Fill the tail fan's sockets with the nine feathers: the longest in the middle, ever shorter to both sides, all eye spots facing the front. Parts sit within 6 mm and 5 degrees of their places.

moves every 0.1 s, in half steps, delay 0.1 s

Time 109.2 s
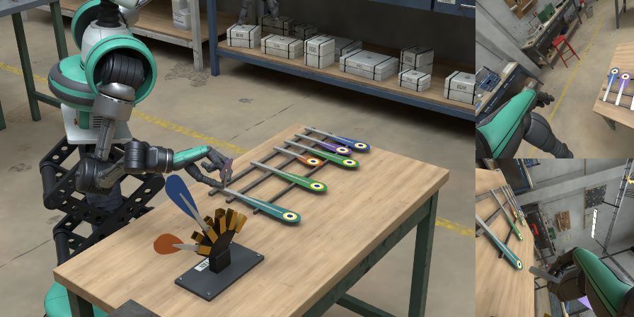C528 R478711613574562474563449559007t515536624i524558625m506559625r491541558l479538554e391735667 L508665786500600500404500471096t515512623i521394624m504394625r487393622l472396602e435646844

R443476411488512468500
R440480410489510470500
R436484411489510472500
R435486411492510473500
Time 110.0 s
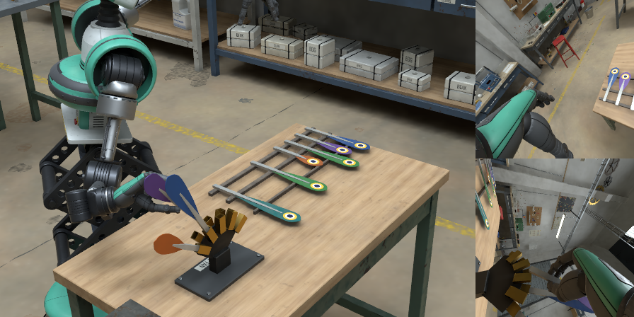C528 R454704574587525457548435559007t515536624i524558625m506558625r491541558l479538554e398730655 L507665786500600500404500471096t515512623i521394624m504394625r487393622l472396602e435646844

R507506422496506489500
R524506450
R523504478
hold
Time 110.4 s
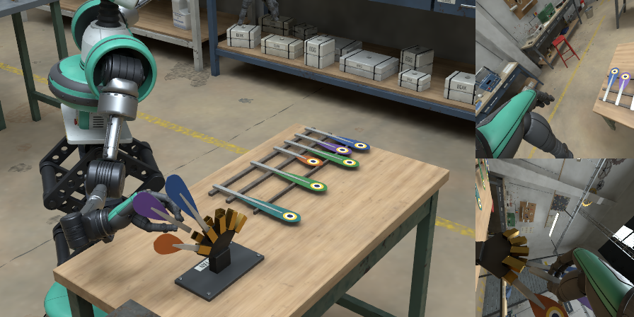C528 R457705562587519455545433559007t515536624i524558625m506558625r491541558l479538554e403725647 L508665786500600500404500471096t515512623i521394624m504394625r487393622l472396602e435646844

hold
hold
R503508503497498503500
R508514504497498505500
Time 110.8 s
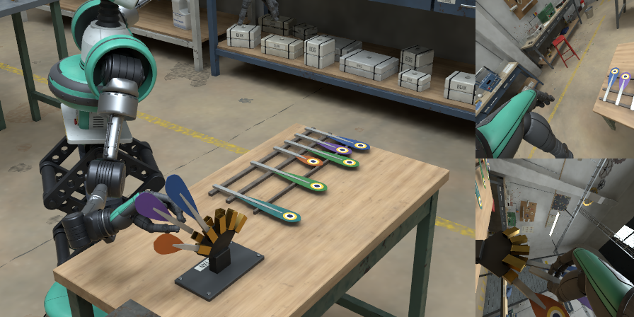C528 R457706562587520455546434560007t515536624i524558625m506558625r491541558l479538554e402725647 L507665786500600500404500471096t515512623i521394624m504394625r487393622l472396602e435646844

R508514506497498505500
R507510508
R507512510
R509514510
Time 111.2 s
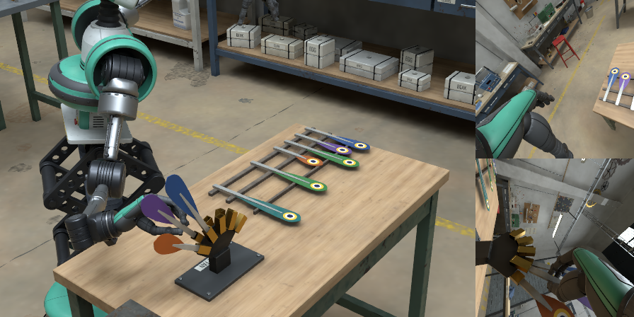C528 R459709564587521455547436561007t515536624i524558625m506558625r491541558l479538554e403726648 L507665786500600500404500471096t515512623i521394624m504394625r487393622l472396602e435646844

R510516512
R511520513
R511522515
R512520513
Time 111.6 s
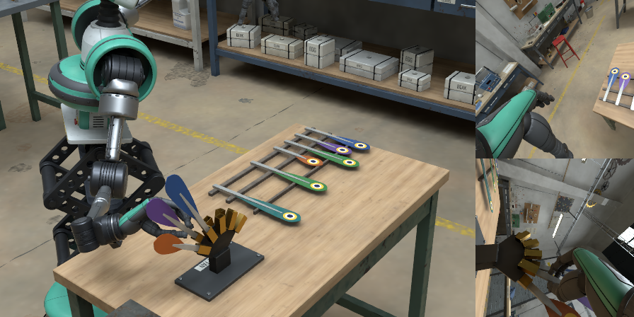C528 R461713567587521455547436561007t515536624i524558625m506558625r491541558l479538554e404728651 L508665786500600500404500471096t515512623i521394624m504394625r487393622l472396602e435646844

R510516512
R507514508
R504508505
hold
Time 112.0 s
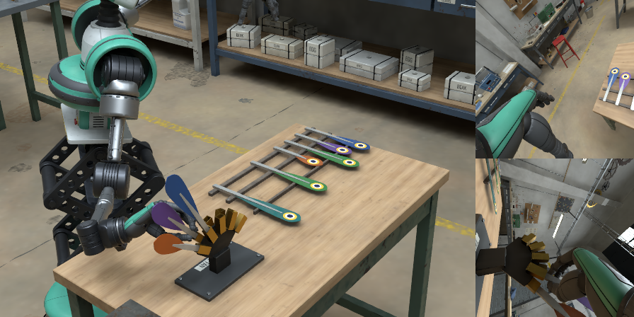C528 R463716568587521455547436561007t515536624i524558625m506558625r491541558l479538554e405730653 L508665786500600500404500471096t515512623i521394624m504394625r487393622l472396602e435646844

hold
hold
R500500500t501508498i499496499m500496499
R501502502t499500500i500499500m500499500
R501500502t500499500i500501500m500501500
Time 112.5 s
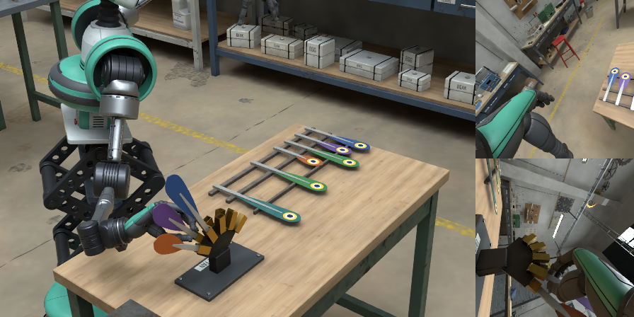C528 R463716569587521455547436561008t515535624i524559626m506559625r491541558l479538554e405730653 L507665786500600500404500471096t515512623i521394624m504394625r487393622l472396602e435646844

R497498503t500499500i500502500m500502500
R484496509501498502500t500499500i500503500m500503500
R473494521502498506500t500498500i500503500m500503500
R470494539507494515500t500491500i500507500m500508500r500499502l500500502
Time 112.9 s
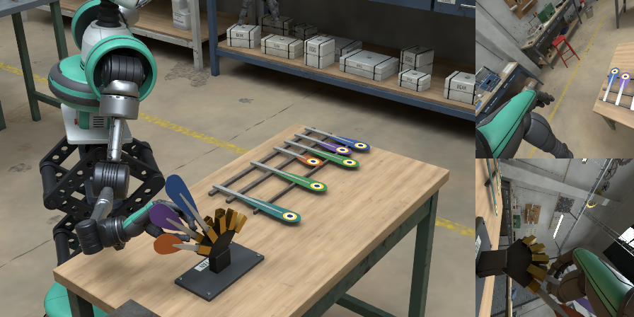C528 R460716571587523456547436561014t515533625i524562626m506562625r491541558l479538554e403731655 L508665786500600500404500471096t515512623i521394624m504394625r487393622l472396602e435646844

R475496554510492526500t500492500m500506500r499501504l500500503
R494502563512490532500r499500505e449504524
R514510565511488534500i500502500r500499504e457502522
R530516568513488534500m500501500r500499503l500500502
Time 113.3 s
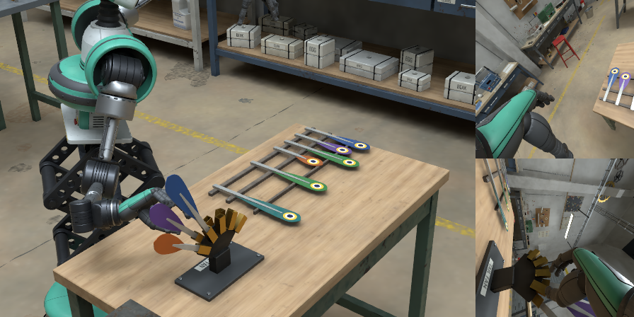C528 R458717583582544464556443560027t515525625i524568626m506568625r490540563l479538557e393732660 L507665786500600500404500471096t515512623i521394624m504394625r487393622l472396602e435646844

R537518572513488534500r500500502
R540518575513488534500r500500502
R540518575512486532500r500500502l500501501
R541518577512488532500
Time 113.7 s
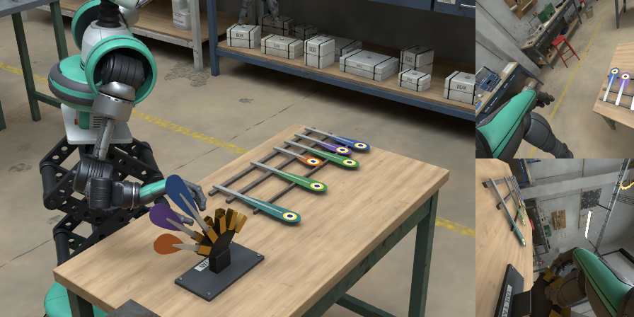C528 R466722599572565476564452560028t515525625i524568626m506568625r490540565l479538559e389732663 L508665786500600500404500471096t515512623i521394624m504394625r487393622l472396602e435646844

R539518578513488534500l500501501
R537516577513488534500
R533514578512488532500
R531510578512488532500
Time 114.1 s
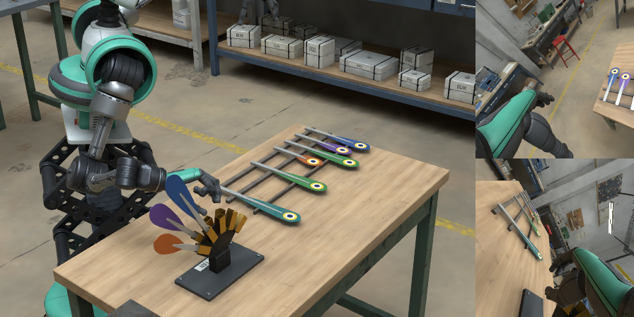C528 R473726616555582487569463562028t515525625i524568626m506568625r490540566l478539560e386730662 L508665786500600500404500471096t515512623i521394624m504394625r487393622l472396602e435646844

R526510578513488534500
R524508578513488534500
R522506577512488532500
R520502578512488532500
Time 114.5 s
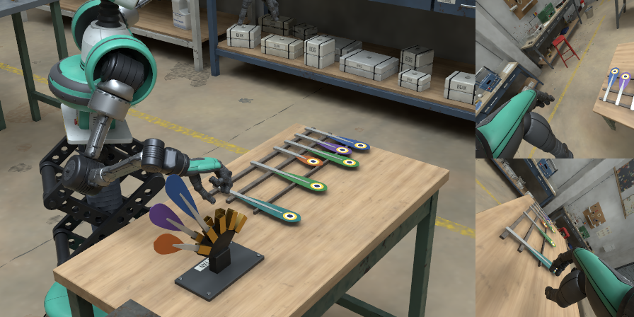C528 R477728632535594498571475565028t515525625i524568626m506568625r490540566l478539560e386727656 L508665786500600500404500471096t515512623i521394624m504394625r487393622l472396602e435646844

R518502576513488534500
R516500577513488534500
R515500575513488534500
R514504573512490532500
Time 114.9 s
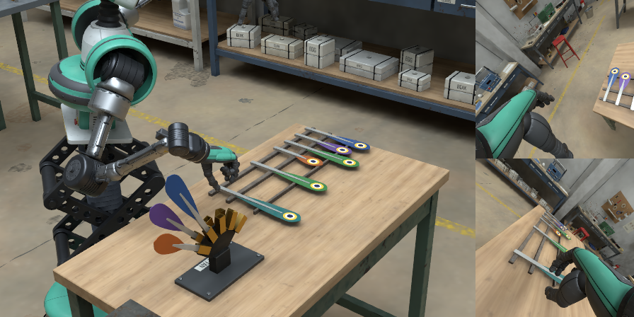C528 R480729649510599509570486570028t515525625i524568626m506568625r490540566l478539560e391722648 L508665786500600500404500471096t515512623i521394624m504394625r487393622l472396602e435646844

R513510569512490532500
R511522563512488532500
R511534555512488532500
R508542537510492524500
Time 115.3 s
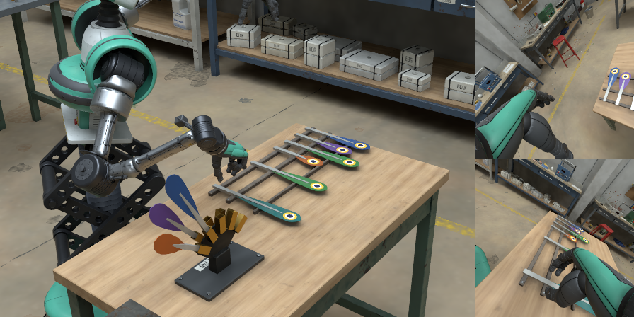C528 R481733662486598517566497575028t515525625i524568626m506568625r490540566l478539560e398719642 L508665786500600500404500471096t515512623i521394624m504394625r487393622l472396602e435646844

R504540520505496517500
R500526506502498508500
hold
hold
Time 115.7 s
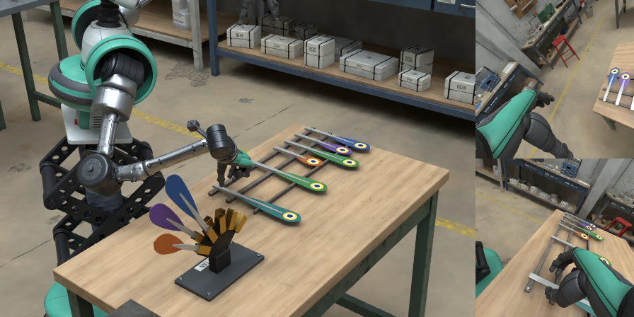C528 R481739665478596519565500576028t515525625i524568626m506568625r490540566l478539560e400719641 L508665786500600500404500471096t515512623i521394624m504394625r487393622l472396602e435646844

hold
R502514499t500506500i500494500m501495500
R501530497
R501538497t500506500i500494500m500495500
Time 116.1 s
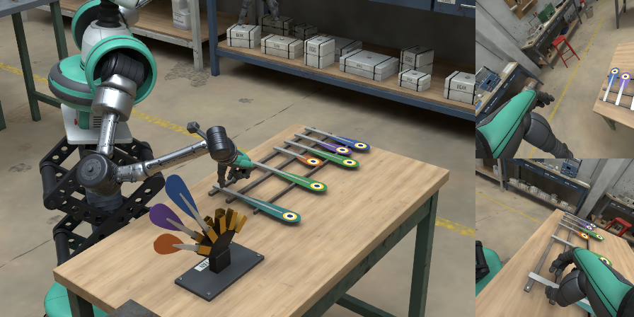C528 R482742665478596519565500576020t515529625i524564626m507565625r490540566l478539560e400719642 L508665786500600500404500471096t515512623i521394624m504394625r487393622l472396602e435646844

R499534498t500505500i500494500m500495500
R500524500t500505500i500494500m500495500
R500512500t500505500i500494500m500495500
R500504500t500501500i500497500m500495500
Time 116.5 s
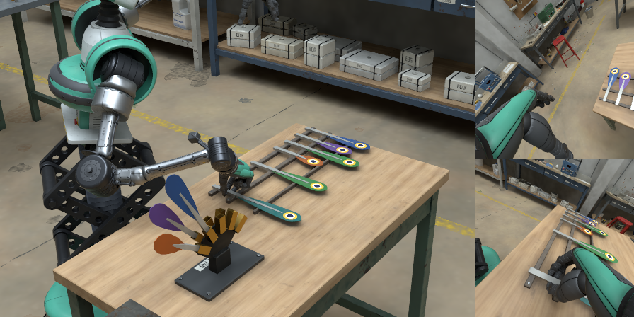C528 R482747665478596519565500576010t515534625i524558626m507559625r490540566l478539560e399720643 L508665786500600500404500471096t515512623i521394624m504394625r487393622l472396602e435646844

Rt500502499i500497499m500499500
Rt501510497i499494498m500497498r500501499l500500499
Rt502518494i498492497m499494497r500500497l501500497
Rt502522492i497490496m499492496
Ri498489496r500500497l501501497
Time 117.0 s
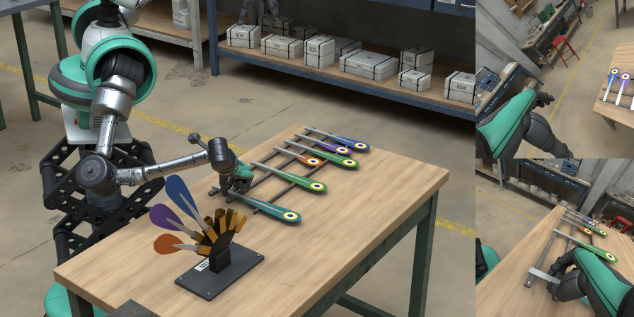C528 R482747665478596519565500576007t515535624i524557626m506558625r490540564l479539557e399720643 L507665786500600500404500471096t515512623i521394624m504394625r487393622l472396602e435646844

Rm499491496r500500497
Rr500500497l500500498
Ri497489496l501498499
hold
hold
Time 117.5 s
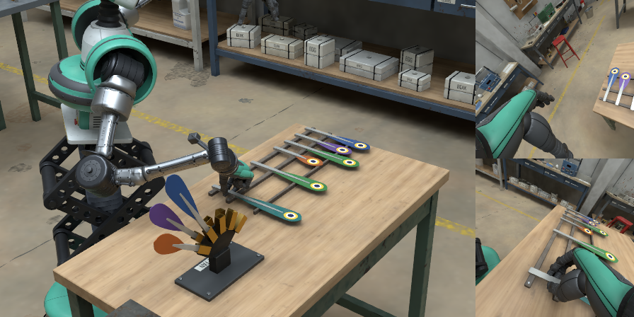C528 R482747665478596519565500576007t514535624i524557626m506558625r490540560l479539555e399720643 L507665786500600500404500471096t515512623i521394624m504394625r487393622l472396602e435646844

hold
Rt503520493
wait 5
R499490498510500497500
R499480498517500495500
R499474496526502490500
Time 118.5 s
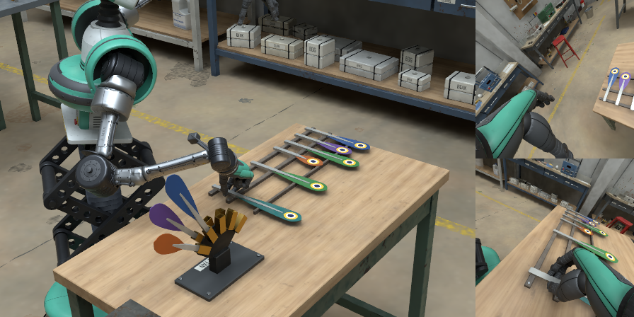C528 R482746665479595523565496576007t514536624i524557626m506558625r491540560l480538555e399721644 L508665786500600500404500471096t515512623i521394624m504394625r487393622l472396602e435646844

R498472494531502484500
R496470495534502481500
R496472495533502479500
R496474495533504479500
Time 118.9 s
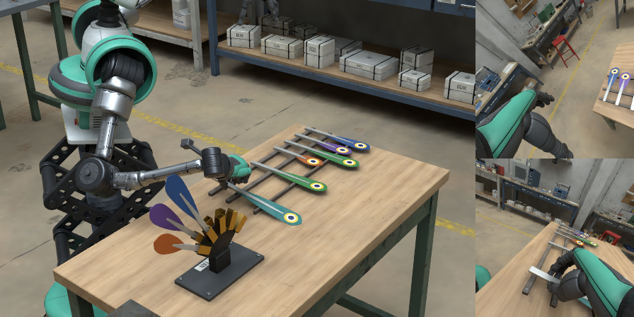C528 R482740664490590543564472572007t514536624i524557626m506558625r491540560l480538555e397726649 L508665786500600500404500471096t515512623i521394624m504394625r487393622l472396602e435646844

R496476495533504479500
R497476497531502478500
R497474497530502476500
R495472497527502473500
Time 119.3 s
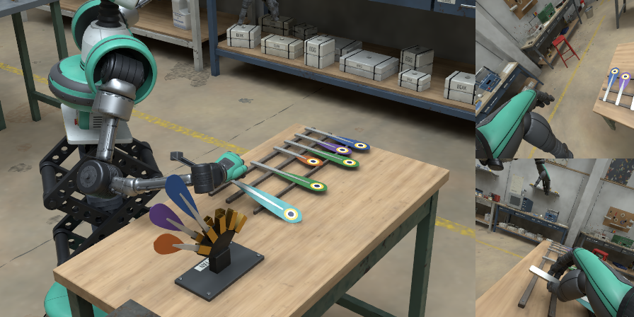C528 R482734664505578563559447561007t515535624i524557626m505557625r491540560l480538555e397730656 L508665786500600500404500471096t515512623i521394624m504394625r487393622l472396602e435646844

R495470497525502471500
R497464497517500467500
R499458496508500464500
R501456496495502464500
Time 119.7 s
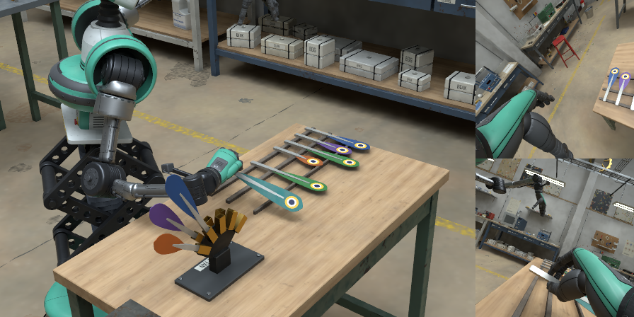C528 R482727664521564574545427551007t515535625i524557626m505557625r491540560l480538555e398734661 L508665786500600500404500471096t515512623i521394624m504394625r487393622l472396602e435646844

R501462491485504467500
R506470486478506469500
R509476482476508472500
R510480478475510472500
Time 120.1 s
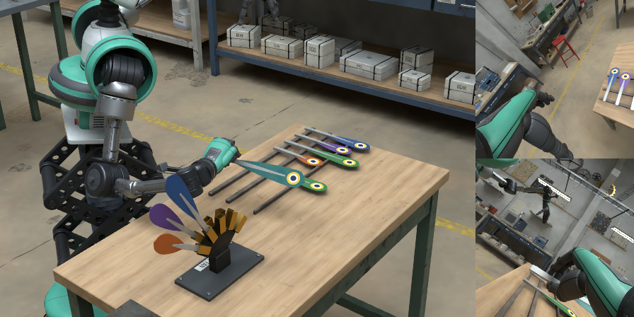C528 R483720661539565565530424558007t515535625i524557626m505557625r491540560l480538555e400735662 L508665786500600500404500471096t515512623i521394624m504394625r487393622l472396602e435646844

R509486474473510475500
R509488468471512475500e498496492
R508488464472514477500
R506488460472516477500
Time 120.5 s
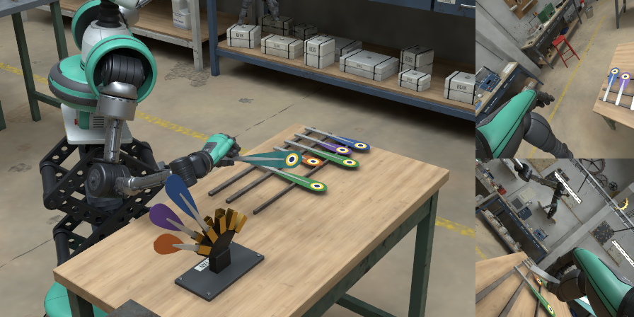C528 R486717655556567548522432570007t515535625i524557626m505557625r491540560l480538555e400734661 L508665786500600500404500471096t515512623i521394624m504394625r487393622l472396602e435646844

R505488456471518480500
R502488453469518482500
R499486450469518482500
R498486446470520484500
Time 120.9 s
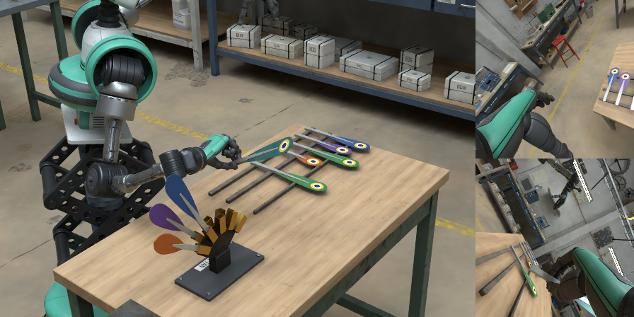C528 R487715645570567526523445580007t515535625i524557626m505557625r491540560l480538555e399734660 L508665786500600500404500471096t515512623i521394624m504394625r487393622l472396602e435646844

R497486444470520484500
R494484441471522486500
R490482440471522486500
R487480439471522486500
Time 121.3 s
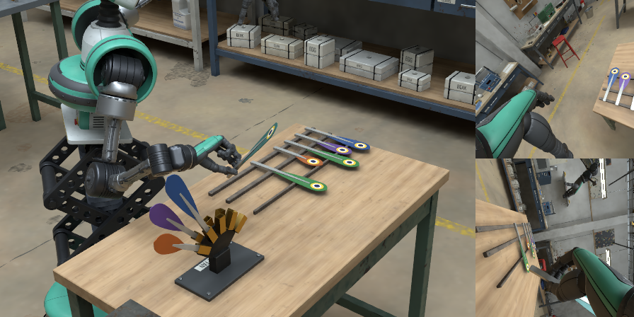C528 R487712632579562501530460586007t515535625i524557626m505557625r491540560l480538555e398733660 L508665786500600500404500471096t515512623i521394624m504394625r487393622l472396602e435646844

R485480438469522487500
R482476435469522489500
R477474432471522488500
R471470427471524488500
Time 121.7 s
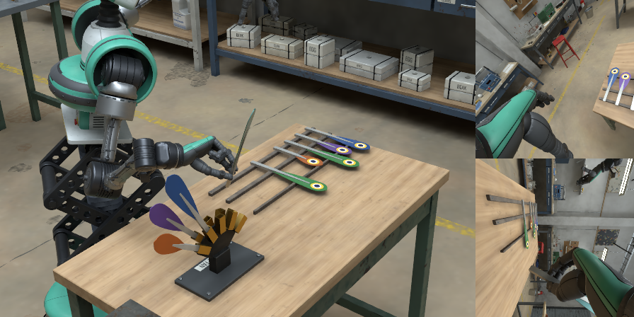C528 R484707617582552476541476588007t515535625i524557626m505557625r491540560l480538555e397733659 L508665786500600500404500471096t515512623i521394624m504394625r487393622l472396602e435646844

R466466425471524488500
R463462422469522489500
R465462415471522488500
R479468406473520487500
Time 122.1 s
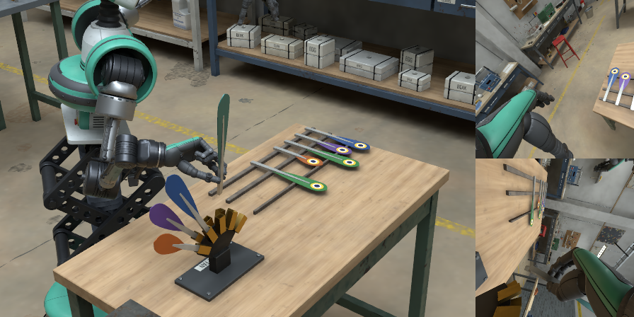C528 R477699600580537454553490584007t515535625i524557626m505557625r491540560l480538555e397731657 L508665786500600500404500471096t515512623i521394624m504394625r487393622l472396602e435646844

R497476404476518491500
R516490424486512494500
R526500450493508498500
R520502477
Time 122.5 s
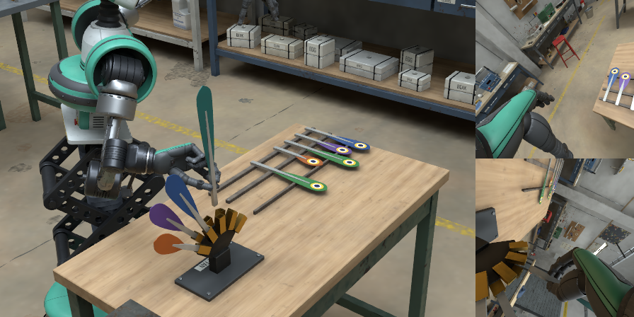C528 R477695582577526441562497579007t515535625i524557626m505557625r491540560l480538555e401728651 L508665786500600500404500471096t515512623i521394624m504394625r487393622l472396602e435646844

R508500493
hold
hold
R501504502497498503500
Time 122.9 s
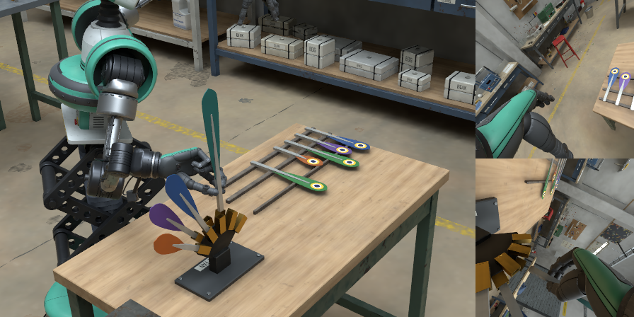C528 R478695580576525440563498578007t515535625i524557626m505557625r491540560l480538555e401728650 L507665786500600500404500471096t515512623i521394624m504394625r487393622l472396602e435646844

R501510502494496508500
R501512502494496508500
R499512503
R498516501
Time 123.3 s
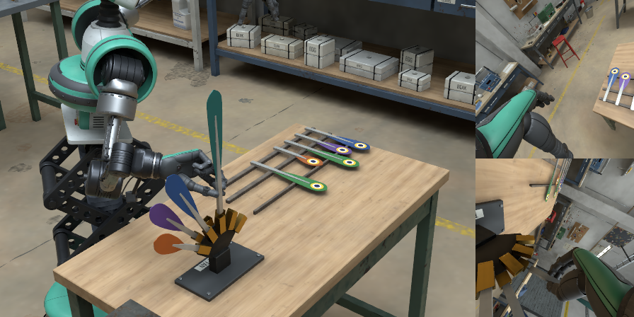C528 R479697580576527441561503579007t515535625i524557626m505557625r491540560l480538555e400727650 L508665786500600500404500471096t515512623i521394624m504394625r487393622l472396602e435646844

R500520500
R500524500
R500526500
R500526500
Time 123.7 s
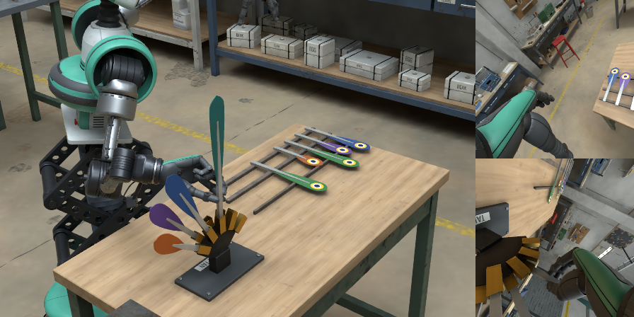C528 R478702581576527441561503579007t515535625i524557626m505557625r491540560l480538555e400729652 L508665786500600500404500471096t515512623i521394624m504394625r487393622l472396602e435646844

R500526500
R500524500
R500518500
R500510500
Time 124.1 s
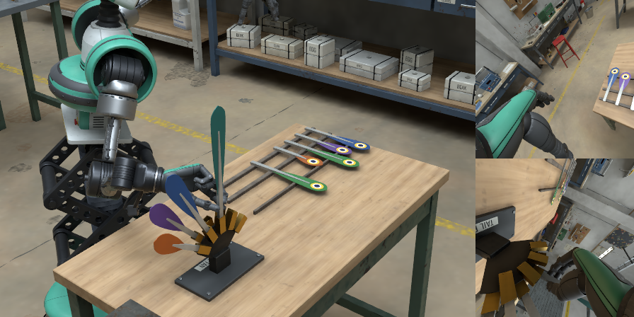C528 R479707581576527441561503579007t515535625i524557626m505557625r491540560l480538555e400730655 L508665786500600500404500471096t515512623i521394624m504394625r487393622l472396602e435646844

hold
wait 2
R500500500t501510497i499494498m500496498
R500502500t501500500i500499500m500499500
R498500501t500499500i500501500m500501500
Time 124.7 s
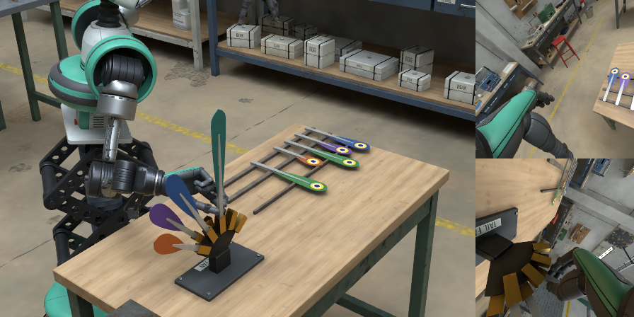C528 R478708581576527441561503579008t515534625i524558626m506557625r491540560l480538555e400730655 L507665786500600500404500471096t515512623i521394624m504394625r487393622l472396602e435646844

R497498503t500499500i500502500m500502500
R487494512501500502500t500499500i500502500m500502500
R477492526504500505500t500498500i500503500m500503500
R473492548512502513500t500492499i500509499m500508500r500500502l500500501
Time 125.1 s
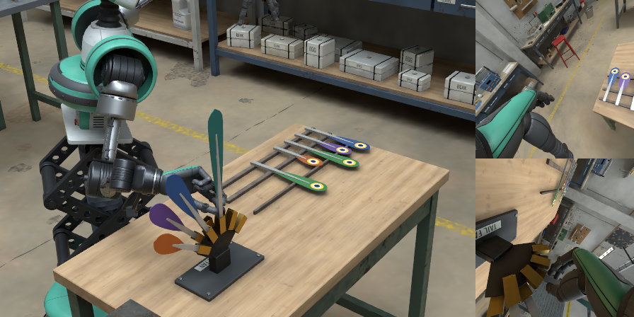C528 R476708583575528441561503579013t515532625i524560626m506560625r491540560l480538555e398731656 L508665786500600500404500471096t515512623i521394624m504394625r487393622l472396602e435646844

R480498569520502523500i500509499m500508500r500501504l500500503
R500508580524502528500t500495500
R520518584526500530500i500502500m501503500r499501503l500501503
R534524588526500530500
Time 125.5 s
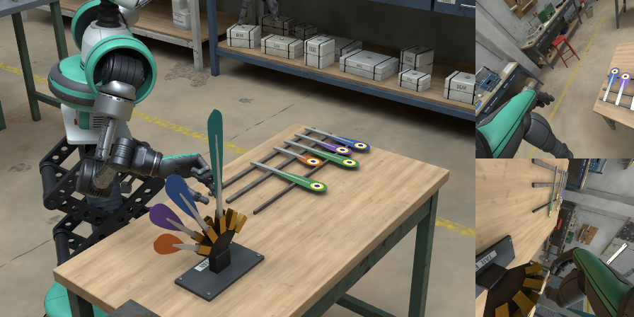C528 R475710599568550446561502579028t515525625i524569625m506568625r490541564l479538558e392731658 L507665786500600500404500471096t515512623i521394624m504394625r487393622l472396602e435646844

R539528592526502530500r500500502
R544528593524502530500l500500501
R544528595526500530500
R543526598526500530500
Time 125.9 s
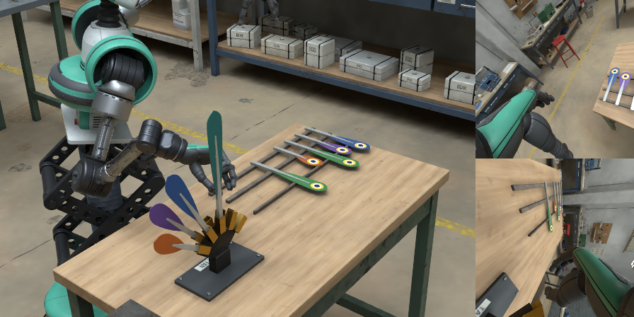C528 R483716619554572456562502579028t515525625i524568625m507569625r490541566l479539560e392729656 L507665786500600500404500471096t515512623i521394624m504394625r487393622l472396602e435646844

R543526598526502530500
R542522600526502530500
R542520600525502528500
R540518601525502528500
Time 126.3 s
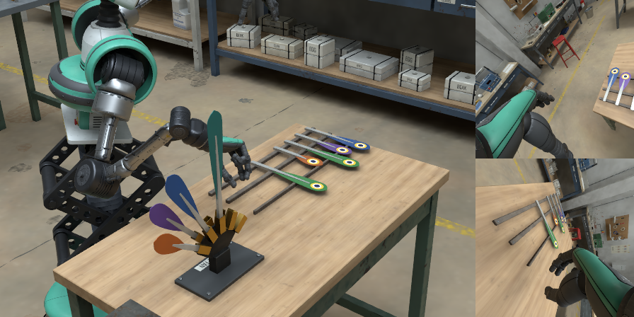C528 R491722640536589470563501578028t515525625i524568625m507569625r490541566l479539560e397727650 L508665786500600500404500471096t515512623i521394624m504394625r487393622l472396602e435646844

R539514603525500528500
R537512604525500528500
R537510604526502530500
R536508602526502530500
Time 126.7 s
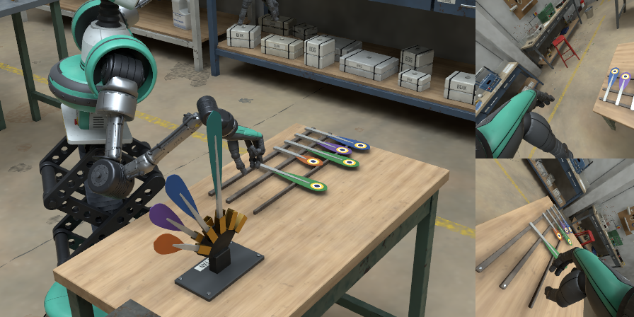C528 R498725662516598486563501578028t515525625i524568625m507569625r490541566l479539560e409724645 L508665786500600500404500471096t515512623i521394624m504394625r487393622l472396602e435646844

R536508602525502528500
R536510602525502528500
R537516599525502528500
R535528592528502529500e562502516
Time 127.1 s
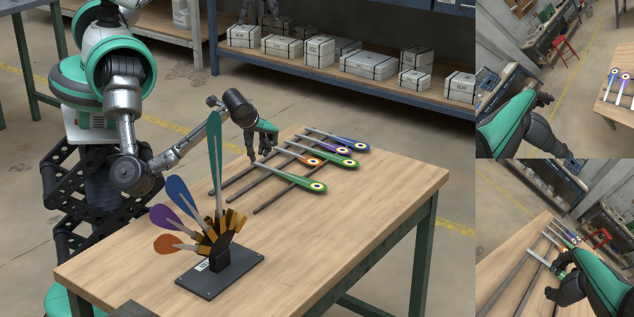C528 R505728684494600503564501577028t515525625i524568625m507569625r490541566l479539560e424720642 L508665786500600500404500471096t515512623i521394624m504394625r487393622l472396602e435646844

R530540581527502527500e548514527
R519546555521502521500
R511544528514502512500
R505528511
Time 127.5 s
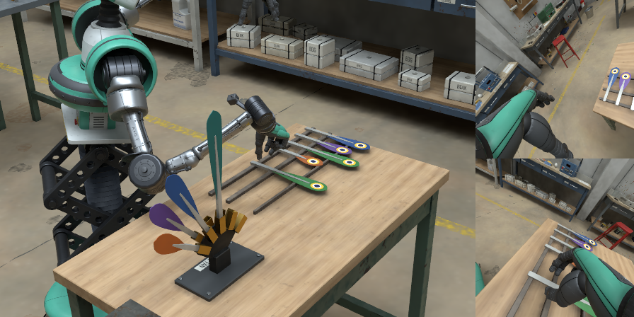C528 R509737697478596517564501576028t515525625i524568625m507569625r490541566l479539560e431722647 L508665786500600500404500471096t515512623i521394624m504394625r487393622l472396602e435646844

R501510504504500501500
R500500500
hold
hold
hold
